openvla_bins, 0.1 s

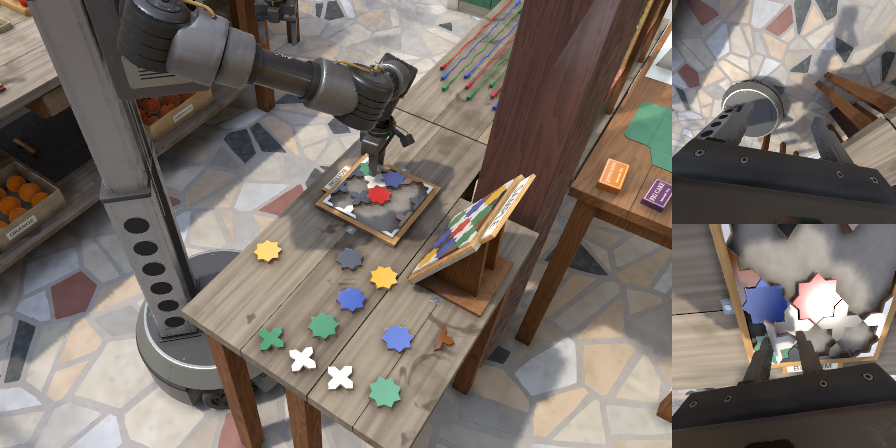R 105 -151 1494, -1 66 75, -45 66 -60, 33. L -167 -538 1672, 0 67 75, 99 9 -7, 80. Base. Camera 1879, 0 -66 -75

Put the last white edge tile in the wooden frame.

133 126 134 128 132 133 49 128 128 128 128 128 128 185 128 128 128
